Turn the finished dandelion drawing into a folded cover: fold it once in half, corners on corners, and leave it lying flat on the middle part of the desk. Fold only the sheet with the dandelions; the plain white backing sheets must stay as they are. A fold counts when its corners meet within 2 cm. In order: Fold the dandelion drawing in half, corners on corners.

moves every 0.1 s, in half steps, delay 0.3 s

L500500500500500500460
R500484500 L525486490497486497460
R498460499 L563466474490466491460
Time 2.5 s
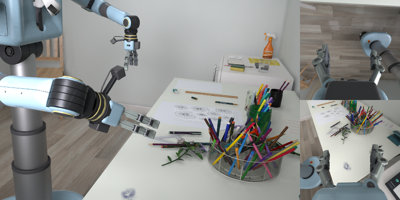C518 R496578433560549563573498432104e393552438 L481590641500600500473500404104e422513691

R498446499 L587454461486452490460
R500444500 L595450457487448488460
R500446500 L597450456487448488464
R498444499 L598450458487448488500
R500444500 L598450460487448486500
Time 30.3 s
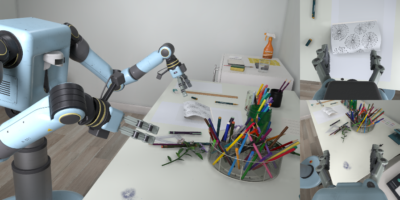C518 R496582433560550563573498432104e397594421 L554608616552585494478506403104e463608639

hold
hold
hold
hold
hold
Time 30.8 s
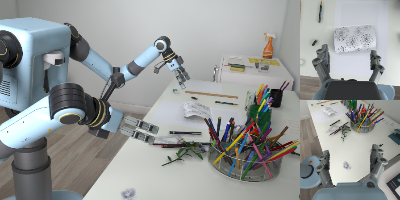C518 R496582433560550563573498432104e397594421 L552601616555583493479506403104e463605643

hold
hold
hold
hold
hold
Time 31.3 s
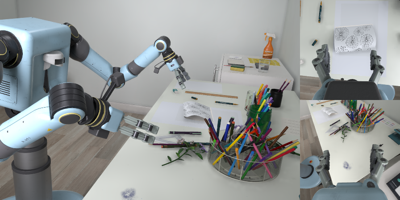C518 R496582433560550563573498432104e397594421 L552601616555583493479506403104e463605643

hold
hold
hold
hold
hold
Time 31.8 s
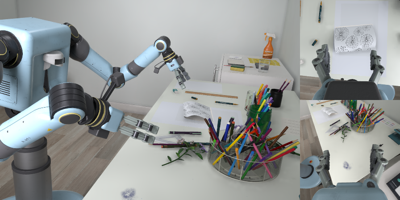C518 R496582433560550563573498432104e397594421 L552601616555583493479506403104e463605643

done
